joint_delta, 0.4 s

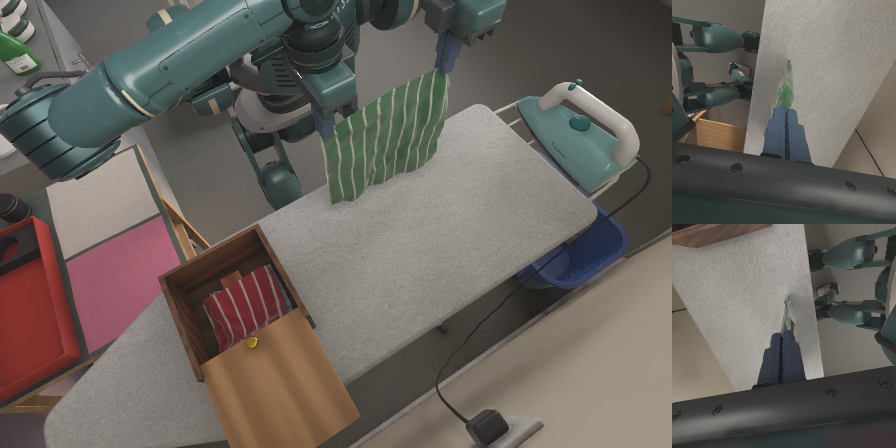R joints 123 33 -82 108 -54 104 -7, 329 -99 400, -1 1 -100, -100 2 1, 1. L joints 137 37 -98 110 132 -97 -17, 328 122 401, 0 0 -100, 100 0 0, 2. Torso joints 355. Base. Camera 660 -255 813, -40 19 -90, 52 85 -6

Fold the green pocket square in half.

R456497473481440480466499 L450486478476443521469498 B500500500
